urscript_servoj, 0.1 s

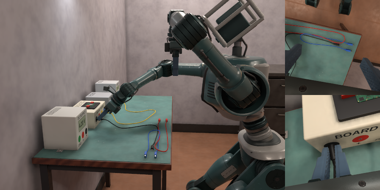R joints 91 28 -106 82 -132 53 75, 667 -136 832, 70 1 -71, 0 -100 -1, 11. L joints 136 28 -88 110 -43 97 -94, 282 61 1112, 0 0 -100, 0 100 0, 110. Torso joints 289. Base. Camera 284 1184 1280, 12 -96 -24, -99 -12 -1
servoj([1.5797, 0.4865, -1.8558, 1.4282, -2.3003, 0.9261, 1.3028]) # right
rq_move(230) # right
servoj([2.3799, 0.4856, -1.5431, 1.9179, -0.7558, 1.6872, -1.6476]) # left
rq_move(0) # left
set_torso([0.289])
set_base([0.000, 0.000, 0.0000])

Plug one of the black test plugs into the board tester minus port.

servoj([1.5816, 0.4868, -1.8549, 1.4310, -2.2983, 0.9291, 1.3026]) # right
rq_move(198) # right
set_base([0.000, 0.000, 0.0001])
